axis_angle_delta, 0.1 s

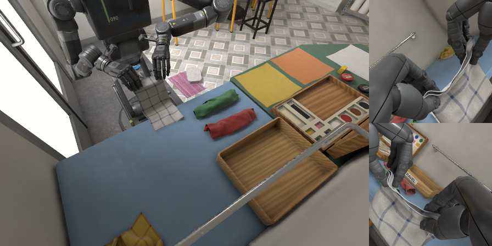R 382 -87 130, 50 32 -81, 68 43 59, 0, tips 15 37 126, 22 52 126, 4 51 127, -12 47 122, -28 49 109. L 380 11 130, 49 -33 -81, -67 45 -59, 0, tips 15 -38 124, 21 -52 126, 4 -50 125, -12 -47 122, -28 -50 109. Base. Camera 985 -205 663, -50 28 -82, 52 85 -2

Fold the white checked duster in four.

right position: 2.5 0.0 1.8; rotation: 0.31 0.95 0.04 0.2; gripper: 0.0; thumb: 0.1 1.8 -0.6; index: -0.2 -1.0 -0.4; middle: 0.0 -0.6 -0.3; little: 0.0 0.0 0.0
left position: 2.6 0.0 1.8; thumb: 0.0 -0.6 -0.1; index: 0.0 0.4 -0.2; middle: 0.0 0.2 -0.1; little: 0.0 0.0 0.0
